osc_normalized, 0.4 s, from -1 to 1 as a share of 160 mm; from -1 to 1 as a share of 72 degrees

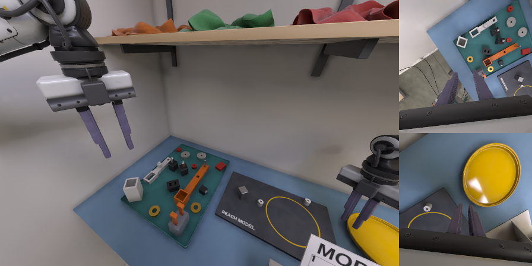R 505 -360 70, -19 -5 -98, -73 -66 18, 16. L 334 299 324, 0 1 -100, 84 -54 0, 40. Base. Camera 155 29 529, 80 27 -54, 32 -95 0

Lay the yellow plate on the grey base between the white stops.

[0.282, -0.268, -0.102, -0.079, 0.004, 0.045, 0.76, 0.000, 0.000, 0.000, 0.000, 0.000, 0.000, 0.38, 0.000, 0.000, 0.000]
